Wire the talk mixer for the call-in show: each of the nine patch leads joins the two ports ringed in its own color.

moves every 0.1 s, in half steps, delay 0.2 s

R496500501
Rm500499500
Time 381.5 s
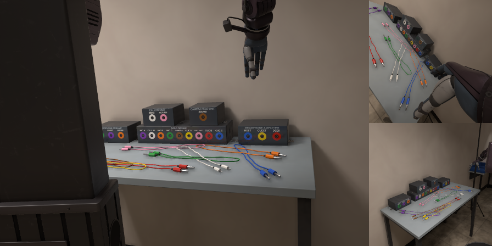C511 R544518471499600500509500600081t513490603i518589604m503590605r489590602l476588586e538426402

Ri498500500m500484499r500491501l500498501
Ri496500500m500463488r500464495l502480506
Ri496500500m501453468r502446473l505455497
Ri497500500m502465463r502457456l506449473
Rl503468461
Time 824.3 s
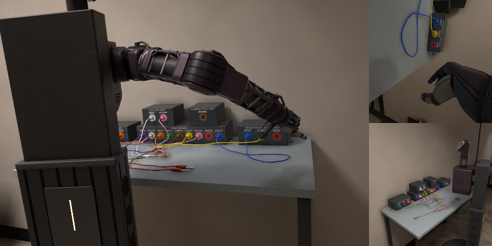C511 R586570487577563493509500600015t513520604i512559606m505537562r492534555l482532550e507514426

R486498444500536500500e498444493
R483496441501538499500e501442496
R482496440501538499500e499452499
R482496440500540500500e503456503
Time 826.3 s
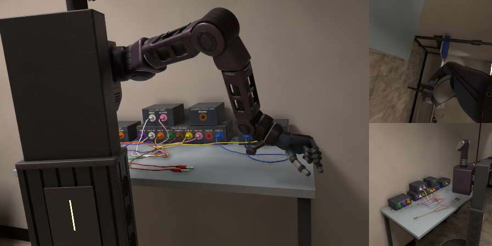C511 R573578435527563427594500535015t513520604i512559606m505537562r492534555l482532550e517490434

B500501501
B498505507
B496512517
B494521529
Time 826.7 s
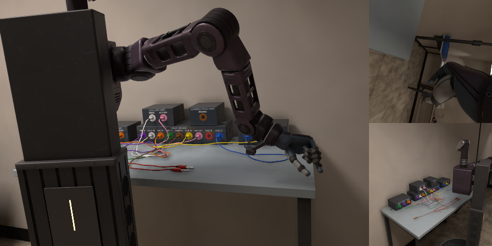C511 R573578436527563428593501536015t513520604i512559606m505537562r492534555l482532550e516490435

B492530540
B490537550
B487544559
R498498501 B485548565
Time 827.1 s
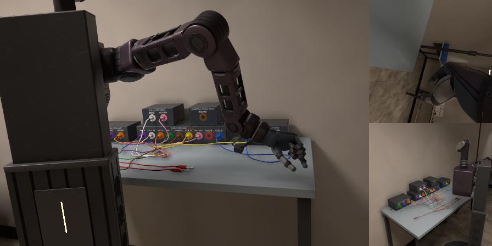C511 R564578451535563431589500546015t513520604i512559606m505537562r492534555l482532550e508490443

B483553572
B482555576
B482557578
B481558579
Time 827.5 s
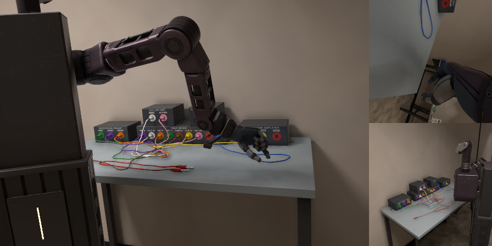C511 R544578475549563440577500563015t513520604i512559606m505537562r492534555l482532550e491490456

B482556577
B482554574
B484551570
B486546564
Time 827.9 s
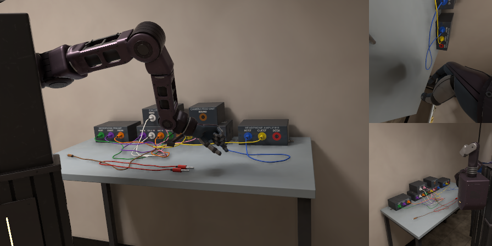C511 R516578496562563453561500580015t513520604i512559606m505537562r492534555l482532550e469490466

B488541556
B490534546
B492526536
B495518525
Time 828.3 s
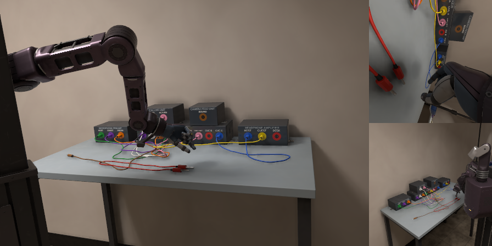C511 R493578508569563464546500589015t513520604i512559606m505537562r492534555l482532550e451490470

B497510513
hold
hold
hold
